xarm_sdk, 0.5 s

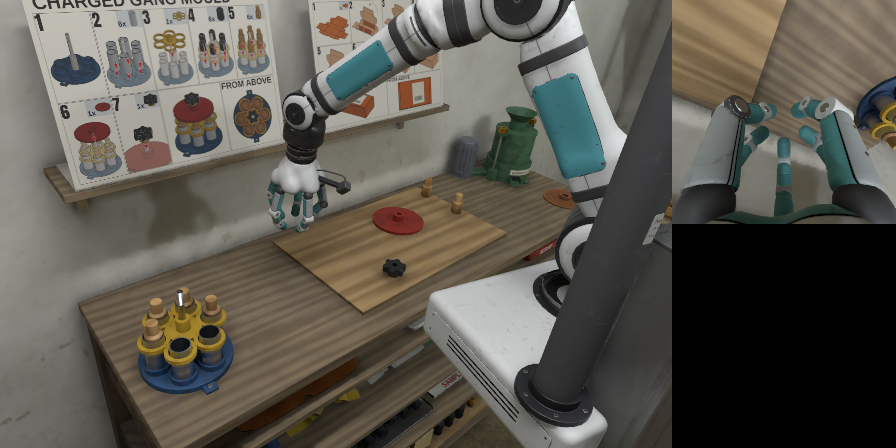R 540 290 182, 13 3 -99, 21 97 6, 39, tips 0 -28 146, 26 -9 147, 17 22 146, -16 22 147, -27 -9 147. Base. Camera -305 629 723, 76 -40 -52, -42 -90 7
arm.set_servo_cartesian([539.8, 290.4, 182.0, 176.7, 6.9, 167.2])
arm.set_gripper_position(211)
arm.move_thumb(0.0, -27.6, 146.2)
arm.move_index(26.3, -8.7, 146.5)
arm.move_middle(16.8, 22.2, 146.5)
arm.move_ring(-16.3, 22.1, 146.8)
arm.move_little(-26.6, -8.7, 146.7)
base.move(0.0, 0.0, 0.0)

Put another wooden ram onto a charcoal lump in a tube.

arm.set_servo_cartesian([603.6, 154.8, 165.7, 175.7, 11.7, 168.9])
arm.set_gripper_position(213)
arm.move_thumb(0.0, -27.7, 146.2)
arm.move_index(26.6, -8.7, 146.7)
arm.move_middle(16.8, 22.4, 146.4)
arm.move_ring(-15.9, 21.6, 146.1)
arm.move_little(-26.9, -8.7, 146.8)
base.move(-0.1, -0.1, 0.0)
